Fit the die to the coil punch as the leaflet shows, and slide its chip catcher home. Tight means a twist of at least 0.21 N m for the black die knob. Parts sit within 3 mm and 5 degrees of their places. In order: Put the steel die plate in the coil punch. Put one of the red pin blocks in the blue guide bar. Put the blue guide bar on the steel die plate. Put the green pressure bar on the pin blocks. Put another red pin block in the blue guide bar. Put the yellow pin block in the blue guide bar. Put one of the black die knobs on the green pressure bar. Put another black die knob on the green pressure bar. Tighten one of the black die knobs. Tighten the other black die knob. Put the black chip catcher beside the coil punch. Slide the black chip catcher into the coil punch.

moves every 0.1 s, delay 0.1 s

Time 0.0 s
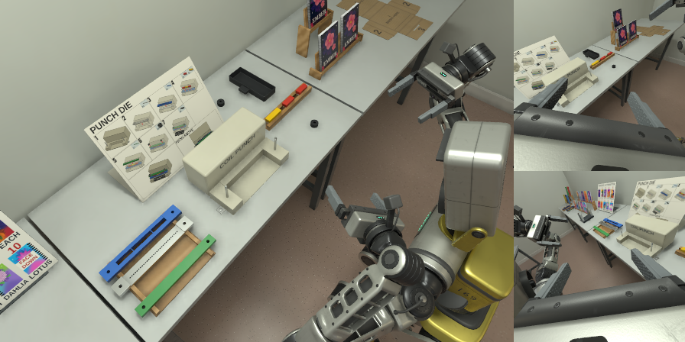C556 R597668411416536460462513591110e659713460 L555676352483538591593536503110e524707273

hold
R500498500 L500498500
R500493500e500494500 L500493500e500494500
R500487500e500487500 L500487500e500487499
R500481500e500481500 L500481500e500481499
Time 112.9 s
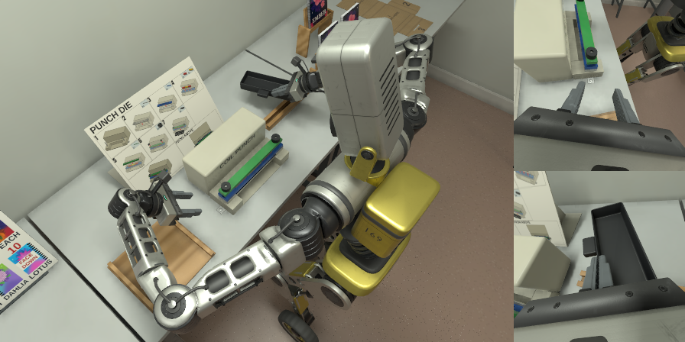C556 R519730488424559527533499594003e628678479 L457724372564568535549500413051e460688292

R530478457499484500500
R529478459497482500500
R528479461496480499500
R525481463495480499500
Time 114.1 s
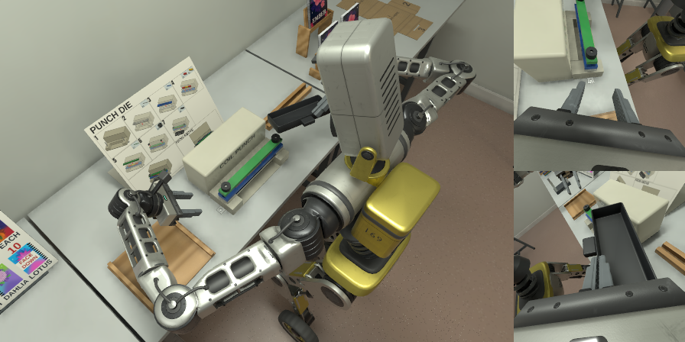C556 R548710441433557452453519586003e656688460 L457724372564568535549500413051e460688292

R498517464494481503500
R490526464496483505500
R483533465497487506500
R480537467500491506500
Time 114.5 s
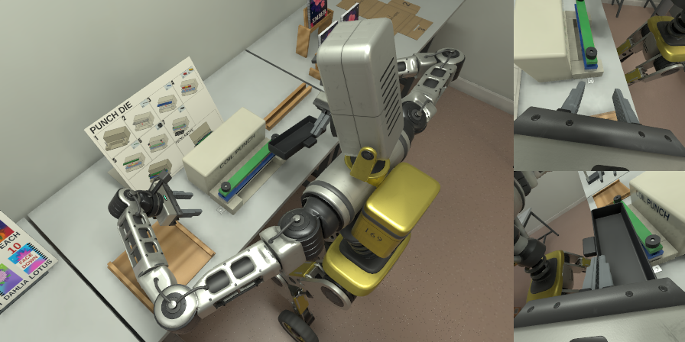C556 R546719426446549432431521570003e649682467 L457724372564568535549500413051e460688292

R480539468503494505500
R479540468507497505500e442494525
R479540469509498504500e433494521
R480535473510499503500e425486514
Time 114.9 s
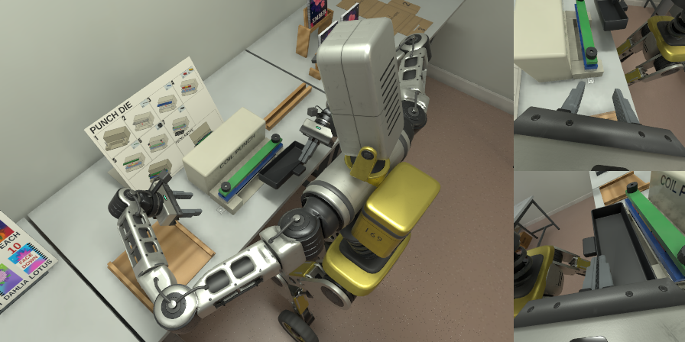C556 R537735412448550430425513565003e627678480 L457724372564568535549500413051e460687292

R482531476510501503500e415475504
R486527481510502502500e420478494
R491524487507500501500e445493493
R494520493504499501500
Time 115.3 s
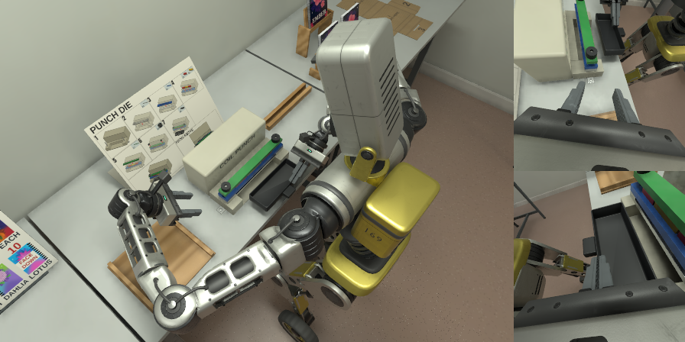C556 R530747403447557437425503566003e593671483 L457724372564568535549500413051e460688292

R497511496501499501500
R499504498
R499501500
R499501500
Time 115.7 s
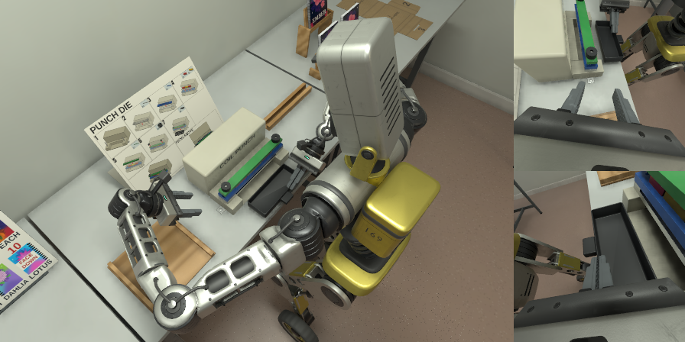C556 R528753401447559439424500565003e584673482 L457724372564568535549500413051e460687292

hold
hold
hold
R494501507
R487502513
